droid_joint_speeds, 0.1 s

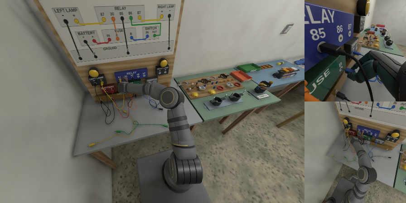R joints 12 56 55 77 -99 82 163, 645 73 130, 64 0 -77, 1 -100 1, 4, tips 14 25 104, 14 46 105, 5 37 55. Torso joints 518. Base. Head -15 48. Camera 16 139 669, 65 -17 -74, -26 -97 0

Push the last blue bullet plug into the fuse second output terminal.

[-0.05, 0.03, -0.02, -0.09, 0.00, 0.00, -0.04, 1.00, 0.000, 0.000, 0.000, 0.000, 0.000, 0.000, 0.000, 0.000, 0.000, 0.000, 0.000, 0.000, 0.00, 0.00, 0.00]
